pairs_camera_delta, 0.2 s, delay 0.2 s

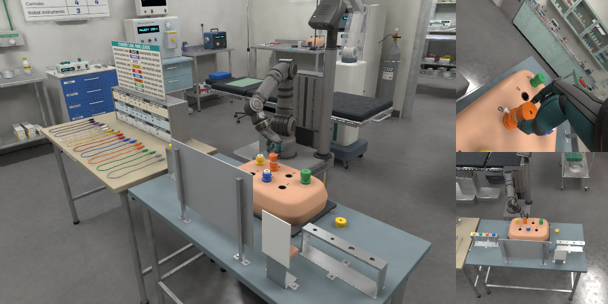R 192 13 1378, 4 91 40, 67 28 -69, 20, tips 13 16 104, 12 61 105, 6 37 53. Base. Camera 757, -4 -91 -40

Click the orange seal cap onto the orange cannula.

position x=+2 y=+10 z=+5 grip=-15 thumb thumb_x=+1 thumb_y=+16 thumb_z=-4 index index_x=+2 index_y=-16 index_z=-4 middle middle_x=+0 middle_y=+0 middle_z=+0 | base forward=+0 left=+0 turn_left=+0.0
